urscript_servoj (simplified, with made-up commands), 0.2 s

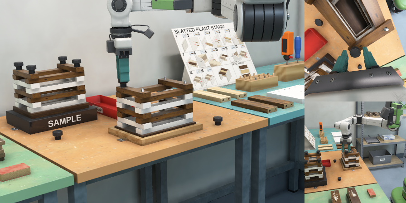R joints 34 94 -90 92 -86 90 167, 809 120 988, 0 0 -100, -94 33 0, 44. Torso joints 385. Base. Camera -577 856 1280, 83 -50 -23, -52 -85 -3
servoj([0.5861, 1.6325, -1.5665, 1.6034, -1.5078, 1.5755, 2.9220])
rq_move(136)
set_torso([0.385])
set_base([0.000, 0.000, 0.0000])

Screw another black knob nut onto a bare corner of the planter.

servoj([0.6123, 1.6621, -1.5373, 1.5505, -1.4788, 1.6092, 2.7083])
rq_move(126)
set_base([0.000, 0.000, 0.0001])
